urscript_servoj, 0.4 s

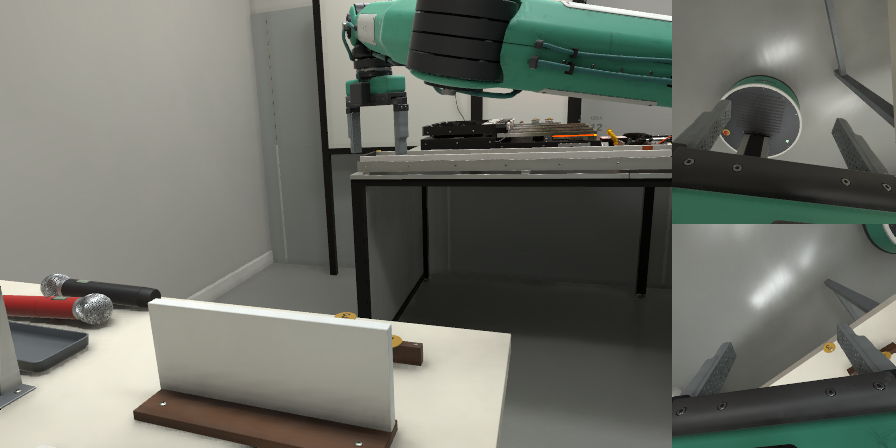R joints 100 28 75 91 81 100 60, 247 -783 245, 0 1 -100, 0 100 1, 110. L joints 89 7 -77 97 -89 103 -90, 494 -86 195, 0 1 -100, 0 -100 -1, 110. Torso joints 563. Base. Camera 861 -95 322, -58 -78 -23, -79 61 -6
servoj([1.7502, 0.4810, 1.3021, 1.5808, 1.4090, 1.7512, 1.0436]) # right
rq_move(0) # right
servoj([1.5589, 0.1267, -1.3440, 1.6932, -1.5568, 1.7952, -1.5745]) # left
rq_move(0) # left
set_torso([0.563])
set_base([0.000, 0.000, 0.0000])

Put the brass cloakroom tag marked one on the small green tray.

servoj([1.7502, 0.4862, 1.3057, 1.5748, 1.4109, 1.7500, 1.0452]) # right
servoj([1.5597, 0.1213, -1.3449, 1.6894, -1.5570, 1.7960, -1.5728]) # left
set_base([0.000, -0.001, 0.0032])
